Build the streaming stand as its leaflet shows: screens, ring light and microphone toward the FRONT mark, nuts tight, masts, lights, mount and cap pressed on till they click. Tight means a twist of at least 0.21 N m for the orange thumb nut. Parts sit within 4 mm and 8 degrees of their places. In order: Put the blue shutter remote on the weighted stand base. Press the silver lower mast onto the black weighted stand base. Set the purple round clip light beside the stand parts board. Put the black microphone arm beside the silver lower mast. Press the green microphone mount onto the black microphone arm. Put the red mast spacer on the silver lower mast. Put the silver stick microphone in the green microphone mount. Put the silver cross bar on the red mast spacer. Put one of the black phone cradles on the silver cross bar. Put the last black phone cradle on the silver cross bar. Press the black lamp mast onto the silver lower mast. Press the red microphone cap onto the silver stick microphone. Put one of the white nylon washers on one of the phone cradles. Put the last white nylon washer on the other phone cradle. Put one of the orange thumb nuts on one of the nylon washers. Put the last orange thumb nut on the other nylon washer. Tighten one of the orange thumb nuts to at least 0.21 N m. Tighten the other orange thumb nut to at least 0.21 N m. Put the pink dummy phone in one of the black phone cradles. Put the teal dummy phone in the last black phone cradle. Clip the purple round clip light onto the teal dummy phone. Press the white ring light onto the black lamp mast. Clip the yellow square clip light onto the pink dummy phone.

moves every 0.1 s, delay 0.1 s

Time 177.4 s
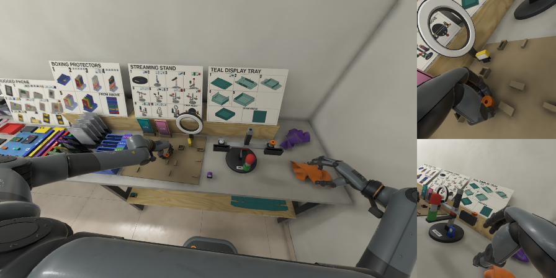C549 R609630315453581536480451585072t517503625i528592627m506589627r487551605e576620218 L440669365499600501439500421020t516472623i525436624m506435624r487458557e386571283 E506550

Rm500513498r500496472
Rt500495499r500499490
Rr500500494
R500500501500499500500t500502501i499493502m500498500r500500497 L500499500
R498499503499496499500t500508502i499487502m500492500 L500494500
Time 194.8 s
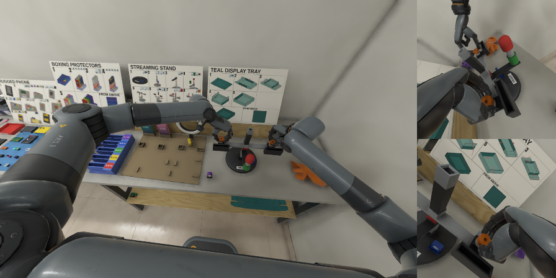C549 R578632355500600498510502599021t516528623i525567624m506565624r487541558e612594249 L517630363498600502400498504020t518471623i525435624m506433624r487459558e423562315 E506550

R499500502500548499500 L501499501499548499500
R499500502500539499500 L502499501499539499500
R499500502500525499500 L502499500499525500500
R500500501500511499500 L502499500500512500500
L502499500
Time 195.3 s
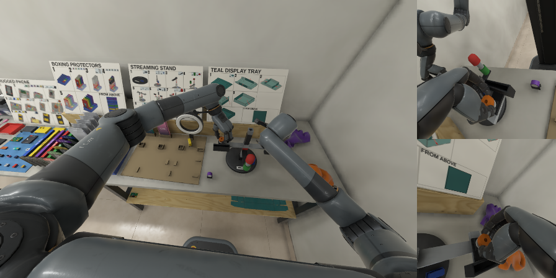C549 R578632356500600500574500567021t515528623i525566624m506565624r487542557e599603259 L517630363500600502429499570020t518470623i525435624m506433624r487458557e444567317 E506550

Rt504517496r500501499
hold
Rt502509498i500496499m500497499 L502499500499499500500t500492498i500503500m500505499
R500500501499498500500t500501500i500499500m500499500r500499501 L501499500499497500500t500499500i500501500m500501500
R500500501499494500500t499499500i500501500m500501500 L501499500500494500500t500501500i500499500m500499500
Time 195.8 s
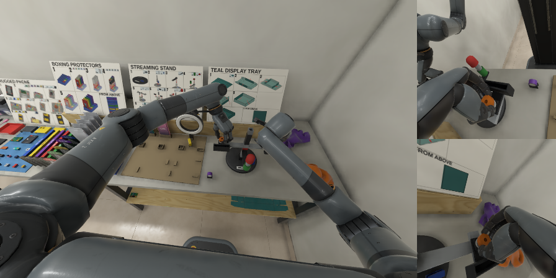C549 R579632356500600500576500565022t516528623i525567625m506565624r486543556e598604260 L517630363500600502430499572020t518471623i525435624m506433624r487458557e445567318 E506550

R500500500500489500500t499498500i500501500m500502500 L501500500500489500500t500501500i500498500m500499500
R500500500500478500500i500502500m500502500 L501500500500478500500t500502500i500498500m500498500e474500498
R500500499500462500500t500498500i500503500m500503500e528484478 L501500500500462500500i500498500
R500500499500453500500i500502500 L500500499500453500500
R501499498501454501500t500499499 L500500498500454500500m500500499
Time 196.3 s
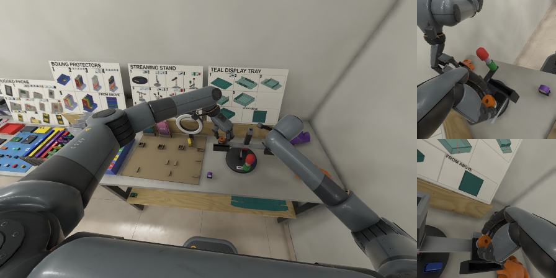C549 R578632356500600498547501588028t515525624i526569625m506568625r487542557e605600254 L517630363499600502409498542026t518474623i526431624m506431625r487458557e433567316 E506550

R501499499501457501500 L501500499500457499500
R501499500500459501500r500500501 L501501499500460499500e477500491
R502499500500461501500t500499500r500500502 L501501499500461499500t500501500
R502500500500460501500t501499501m500501500r500499504 L501500500501460500500
R502500500500457500500r500499505 L501500500501457500500i500501500
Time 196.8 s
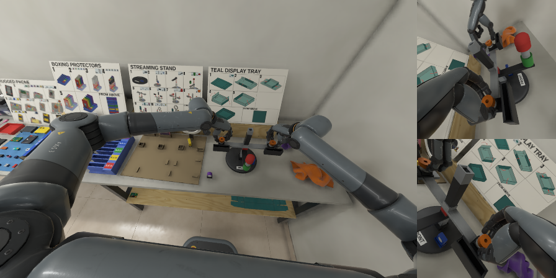C549 R578632355500600498468502595030t515524623i526570625m506569625r487542558e617586249 L517630363499600500407499462027t517474623i526431624m506431624r487458557e417566311 E506550

R502499500500454500500r500499505 L501500500501453500500
R501499500499450501500t501500500r500499505e490496533 L501501500501450500500i500501500
R500499501499447501500 L501500501501448500500t500501500i500499500m500499501r500501505
R499499501499447501500 L501501502501447501500
R499499500499449501500 L500500502501449501500
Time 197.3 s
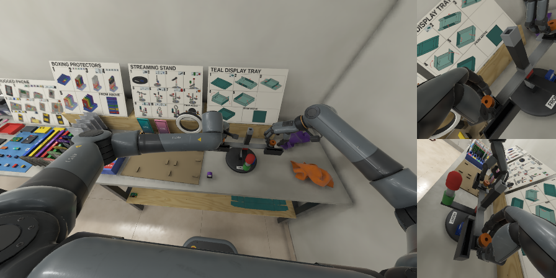C549 R579632355501600499406501533031t517523624i526571625m506570625r487540566e615580263 L518630363500600500472500404028t517475623i525432624m506430624r487458558e423580309 E506550

R499499500499458501500 L500499501501459501500e538511502
R499499500499470500500 L500499500500470502500r500501501
R500499499499484499500r500500501 L500499499500484502500t500501500i500499500r500501503
L500500499500495501500r500501503
R500500499500499500500 Lr500500503
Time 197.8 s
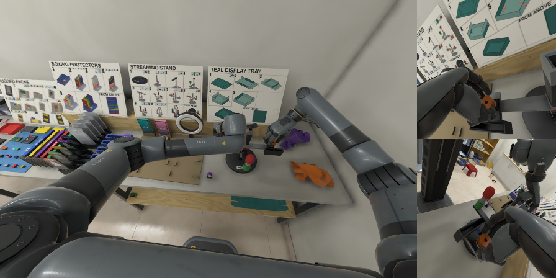C549 R579631355500600499405500468031t517523623i526570625m506570625r487540566e605577280 L518630363500600501537501407029t517476623i526431624m506430625r487460563e440586309 E506550

Lr500500502
hold
Rt500503500i500497500m500497500 Lt500498501i500501501m500503500r500500501
R499500500500504500500t500508500i500495500m500495500 L499500500500504500500t500492501i499507501m500505500
R499499500500511500500t500505500i500495500m500495500 L499500499500511500500t500495500i499509500m500505500
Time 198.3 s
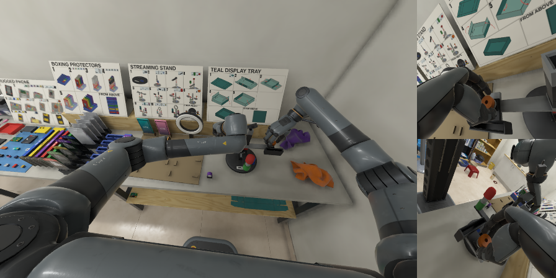C549 R579631355500600499405499468028t517524623i526569625m506569625r487540567e604577280 L518630363500600501537501407029t517476624i526430625m506431625r487460566e441586309 E506550

R499499499500528500500t500504500i500499500m500495500 L499500499500528500500t500499500i499507500m500506500
R500500499500545499500t501503499i500497499m500498499r500500499 L499500499500545500500t500494498i500503499m500503499e459484500
R500500499500553500500t502510497i500494498m500496498r500500497 L499500498500553500500t500485496i500504498m500505498r500500498
R500500499501554500500t503517495i499491498m500493497 L498500498500554500500t500478493i500507497m500507496r500500497
R500500500501553500500t503517495i499491498r500500497 L498499499499552499500i499509497m500508496
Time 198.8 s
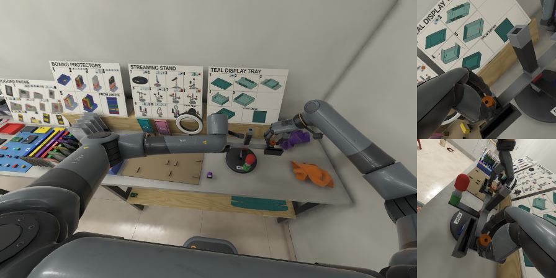C549 R579632355501600498407501538022t516528623i525567625m506566624r487540565e614581265 L518631363499600501467501405021t518472624i525435625m506434625r487460565e425581309 E506550

R500500500501550500500t502517495i499490497m500492497r500500497e508511466 L499499500499550499500m500509496r500500497e481469504
R499499500501545501500i499489497r500500497 L499499501500546499500i499510497r500500497e492463510
R499499500501541501500r500500497e495518483 L499499502500540499500t501482495
R500500500501538500500r500500497 L499499502499537500500r500500497
R500500501501538499500 L499498501499538500500
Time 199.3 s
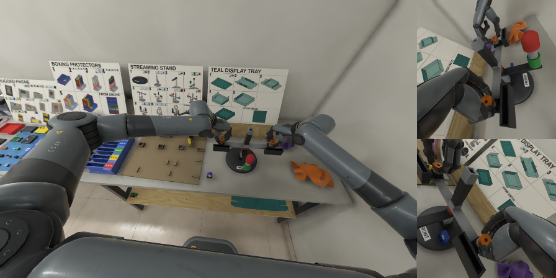C549 R578632355499600498470501595021t516529623i525567624m506565624r487540561e617587249 L517631363499600502407499464020t517471623i525435625m506433624r487460561e417565312 E506550

R499500501500538499500t503516495r500501497 L499498501500539500500
R499500501500540499500 L499499501500540500500r500499498
R500500501500546499500 L499499501499546500500
R500500502500549500500t503517495r500501499 L500499500499550500500
R500500502500541499500 L501499500499542499500m500510496r500499499
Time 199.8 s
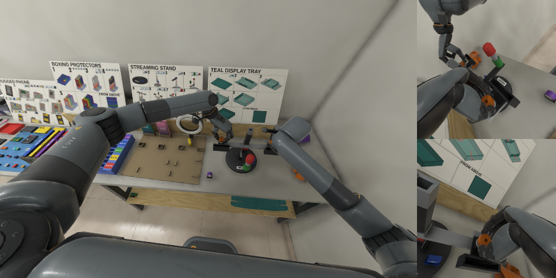C549 R578632356499600499548501588021t516528623i525566624m506565624r487541557e607599252 L517631363499600502409498542020t517471623i525435625m506433624r487459558e430565316 E506550

R500500501500529499500 L501498500499529500500
R500500500500515499500 L501498499499515500500
hold
L501499499500501500500
R500499499499500500500
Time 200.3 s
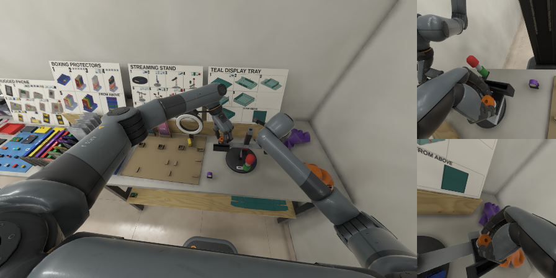C549 R578632356500600500576500565021t516528623i525566624m506565624r487542557e597605259 L517630363500600501430499572020t517471624i525435625m506433624r487458557e445566318 E506550

hold
hold
R500499500500498500500t503512497i499493498m500495498r500501500 L500499500500498500500t501487497i499507499m500507498
R500499500500495500500t501504499i500498499m500499499r500501500e506496498 L500499500500496500500t500496499i500502499m500502499
R500499499500491500500t500499500i500501500m500501500r500499500e510495494 L500499499500491500500t500501500i500499500m500499500
